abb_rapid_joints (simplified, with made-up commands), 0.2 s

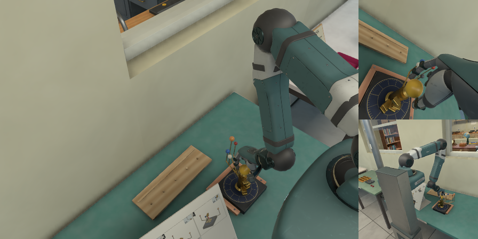R joints 20 75 134 -66 0, 358 -95 151, 0 0 -100, 94 -35 0, 19, tips -2 22 124, 33 67 125, 6 45 70. Torso joints 953. Base. Camera 94 458 1062, 49 -46 -74, -71 -71 -3
MoveAbsJ [20.4,75.1,133.7,-65.8,0.1], v10, fine, tool0;
g_MoveTo 18.9;
Set_thumb [-2.0,22.0,124.4];
Set_index [33.0,67.0,125.4];
Set_middle [6.5,44.8,70.0];
Set_torso [953.3];
Set_base [0.0,0.0,0.0];

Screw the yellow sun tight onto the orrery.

g_MoveTo 6.2;
Set_thumb [0.0,32.0,124.4];
Set_index [30.0,58.0,124.4];
Set_middle [6.4,44.8,70.1];
Set_base [0.2,0.0,0.0];
